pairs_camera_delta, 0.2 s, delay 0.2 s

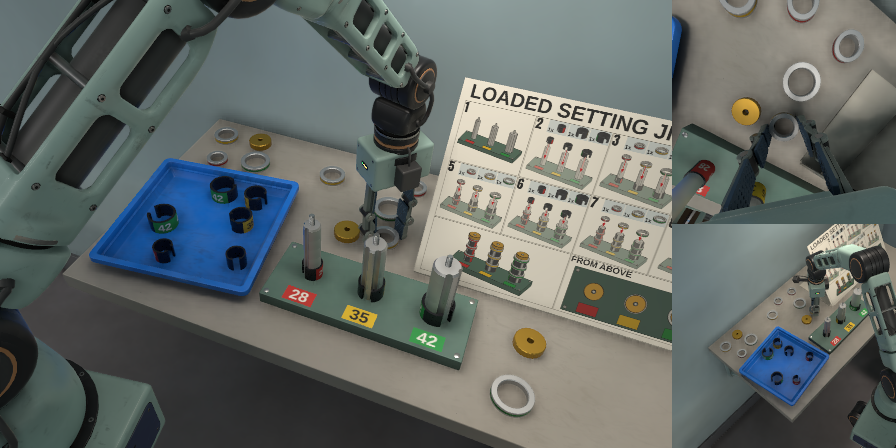R 82 11 892, -1 72 70, 90 -29 32, 46. Base. Camera 653, 2 -72 -70

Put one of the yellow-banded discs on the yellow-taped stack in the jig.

position x=+1 y=-45 z=-49 grip=-9 | base forward=+0 left=+0 turn_left=+0.0
